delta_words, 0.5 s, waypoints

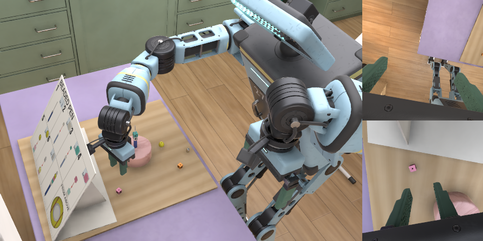R -136 1001 772, 0 100 0, -72 0 69, 36. L 206 652 484, 0 100 0, -44 0 90, 110. Base. Camera 1109, 4 71 70, 100 -6 0

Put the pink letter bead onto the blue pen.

R left 6 down 25 near 27 tipnear 1 ccw 4 L right 0 tipaway 0 B500500500
